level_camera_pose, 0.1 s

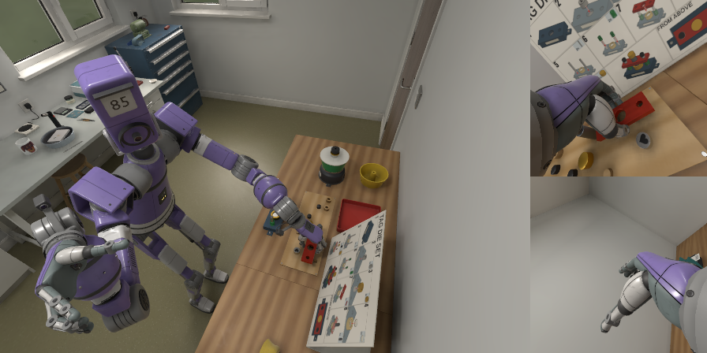R -277 381 169, 98 -16 -14, -15 -8 -99, 96, tips 15 -12 123, 21 106 124, 4 106 125, -13 107 122. L 114 970 530, 1 100 0, -94 0 35, 39, tips 15 -19 124, 24 -74 126, 6 -74 125, -10 -40 61. Base. Camera 1009, -5 72 69, 100 7 0
R431595292598484486485492401096t500500500i500500500m500500500r500500500 L528742382501600500406500535039t500500500i500500500m500500500r500500500 B500500500

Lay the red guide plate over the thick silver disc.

L521738391500600500406500535024t501486497i499508499m500508498r500500498
